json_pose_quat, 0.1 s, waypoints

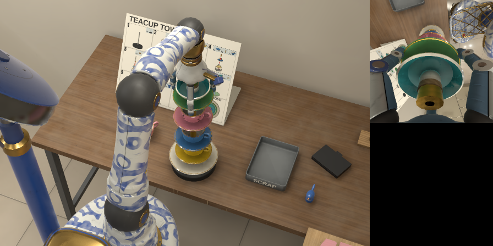R 484 -24 342, 1 -1 -100, -71 70 -2, 108, tips 0 -65 148, 53 29 147, -52 30 147. Camera -632 -431 1686, 59 23 -78, 34 -94 -2
{"arm": {"position": [0.484, -0.024, 0.342], "rotation": [0.002, -0.384, 0.923, -0.008], "gripper": 0.108, "thumb": [0.000, -0.065, 0.148], "index": [0.053, 0.029, 0.147], "middle": [-0.052, 0.030, 0.147]}}

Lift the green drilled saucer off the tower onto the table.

{"arm": {"position": [0.485, -0.024, 0.410], "rotation": [-0.002, -0.381, 0.925, -0.001], "gripper": 0.093, "thumb": [0.000, -0.055, 0.149], "index": [0.038, 0.021, 0.147], "middle": [-0.036, 0.022, 0.147]}}
